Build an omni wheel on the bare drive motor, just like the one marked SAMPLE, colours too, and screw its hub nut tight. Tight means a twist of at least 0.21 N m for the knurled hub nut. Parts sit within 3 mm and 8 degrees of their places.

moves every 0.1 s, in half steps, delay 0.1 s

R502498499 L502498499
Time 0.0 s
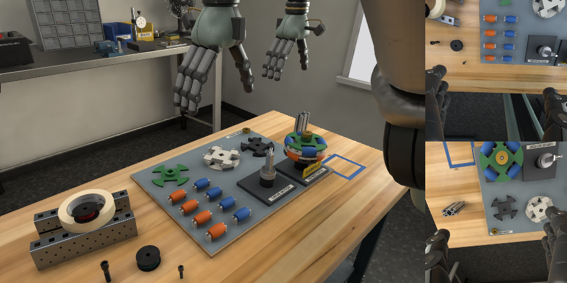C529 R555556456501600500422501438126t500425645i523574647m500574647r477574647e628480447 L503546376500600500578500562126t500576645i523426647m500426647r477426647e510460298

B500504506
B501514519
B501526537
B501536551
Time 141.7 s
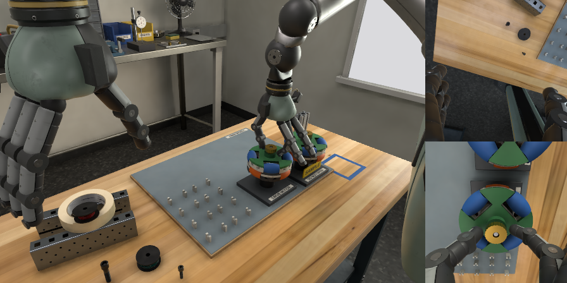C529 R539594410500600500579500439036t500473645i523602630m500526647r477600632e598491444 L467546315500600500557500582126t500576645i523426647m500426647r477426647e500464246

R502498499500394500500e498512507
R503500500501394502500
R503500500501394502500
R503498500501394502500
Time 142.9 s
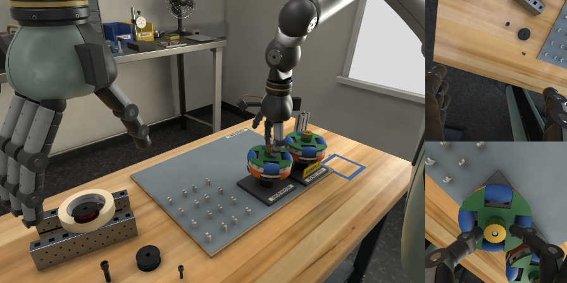C529 R539595410500600500481500598036t500473645i523602629m500526647r477603629e598491444 L467546315500600500557500582126t500576645i523426647m500426647r477426647e500464246

R502498499500440500500
R502498499500480500500
hold
R502500499500500500500
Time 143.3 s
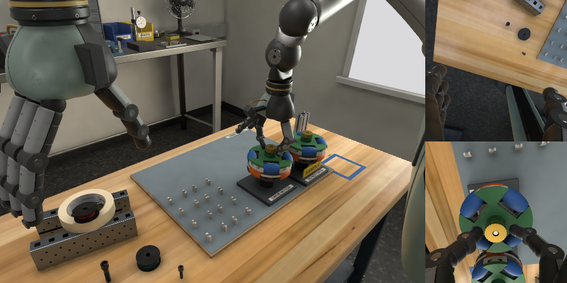C529 R539594410500600500439500579036t500473645i523602629m500526647r477603629e598490444 L467546315500600500557500582126t500576645i523426647m500426647r477426647e500464246

Re496494495
hold
hold
R502498499500502500500t500502500m500497500
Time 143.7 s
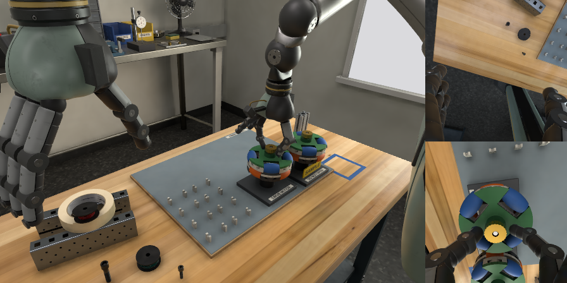C529 R539595410500600500438500579036t500473645i523602629m500526647r477603629e598490443 L467546315500600500557500582126t500576645i523426647m500426647r477426647e500464246

R502498499500504500500t500506500m500494500
R503498500500506500500m500494500
R503498500500510500500t500506500m500494500
R502498499500518500500t500501500m500493500
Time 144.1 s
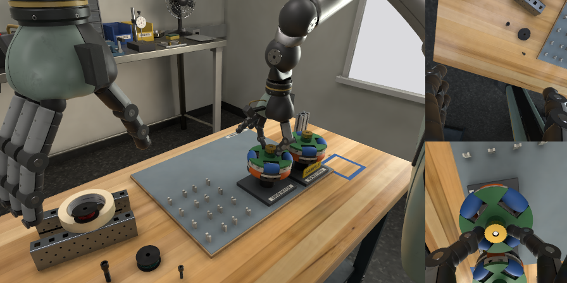C529 R539594410500600500441500580028t500476645i523602629m500521647r477603629e598490443 L467546315500600500557500582126t500576645i523426647m500426647r477426647e500464246

R502498499500526500500t500511496i500498502m500484494r500497502
R502500499500544500500t500521491i500496504m500469484r500494505
R502500499500564500500t500529486i500494505m500459475r500494505
R502498499500582500500i500494505r500494505e498506504
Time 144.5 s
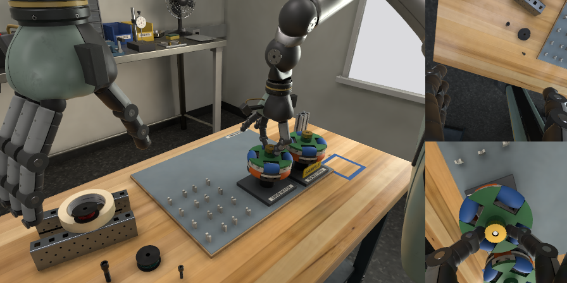C529 R539595410500600500460500592023t500478645i523601630m500519647r477600631e597491444 L467546315500600500557500582126t500576645i523426647m500426647r477426647e500464246

R502498499500596500500t500529486i500494505r500494505
R502498499500600500500i500494505r500493505
R503498500500602500500i500493505r500493504e500506503
R503498500500604500500i500494504r500493504
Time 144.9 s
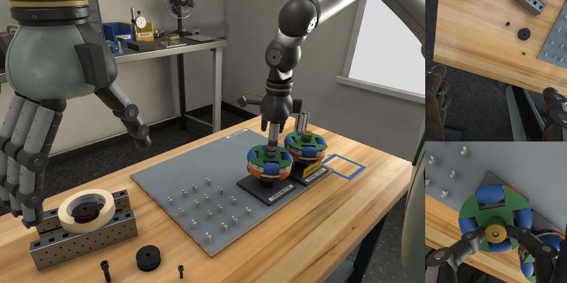C529 R539595410500600500527500596022t500479645i523594636m500518647r477593637e597493445 L467546315500600500557500582126t500576645i523426647m500426647r477426647e500464246

R502498499500604500500r500493504
R501498502500604500500i500496502r500493504e498508504
R501498502498604501500i500496502r500493504
R503498500500606500500i500496502r500494503
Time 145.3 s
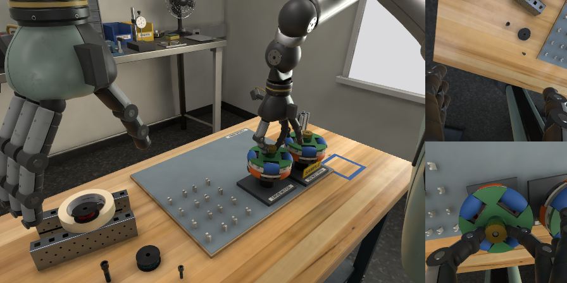C529 R539595410500600500587499549022t500479645i523588641m500518647r477584642e597494446 L467546315500600500557500582126t500576645i523426647m500426647r477426647e500464246

R503498500500604500500i500495502e497508503
R501498502500602500500
R501498502500604500500i500495502e500504503
R501498502500604500500
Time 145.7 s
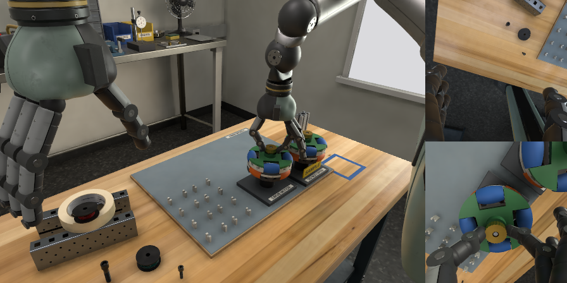C529 R539595410500600500596500473022t500479645i523581643m500519647r477578645e597496447 L467546315500600500557500582126t500576645i523426647m500426647r477426647e500464246

R503498500500600500500
R504498502498590501500e501508502
R504498502500578500500
R504498502500570500500
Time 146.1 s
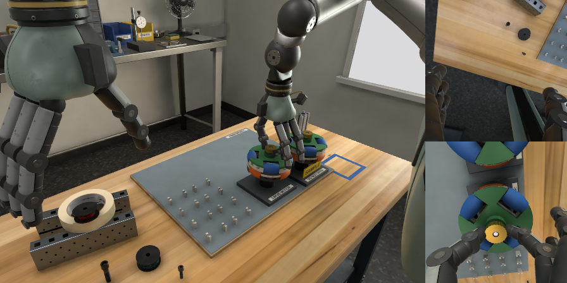C529 R539595410500600500553500415022t500479644i523579644m500519647r477578645e598498447 L467546315500600500557500582126t500576645i523426647m500426647r477426647e500464246

R503498500500568500500
R503498500500568500500e498502501
R504498502500568500500
R504496502500554500500
